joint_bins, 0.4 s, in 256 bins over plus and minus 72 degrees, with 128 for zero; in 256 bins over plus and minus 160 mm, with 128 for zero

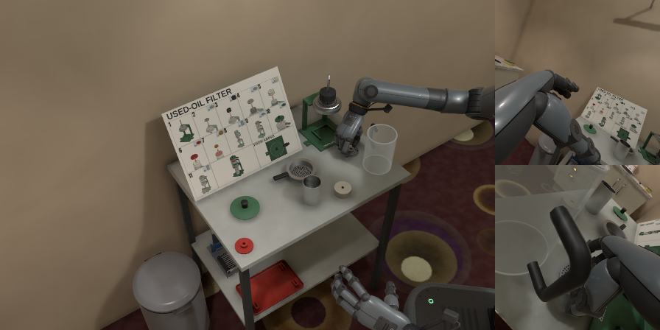R joints 0 41 4 96 72 -78 -55, 484 -380 733, -4 1 -100, 57 82 -1, 18, tips 17 23 108, 26 70 109, 6 44 75, -13 40 67. L joints -31 59 7 112 -19 37 132, 455 296 991, 23 -92 -31, -92 -10 -38, 96, tips 17 13 122, 29 -106 123, 6 -107 125, -18 -107 121. Torso joints 614. Base. Camera 558 924 1978, 15 -69 -71, -99 -16 -6

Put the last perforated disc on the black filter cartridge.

128 128 128 128 128 128 128 24 128 131 128 127 123 128 128 128 128 128 128 128 128 128 128 128 128 128 128 255 128 128 128 128 128 128 128 128 128 128 128 128 128 128 128 128
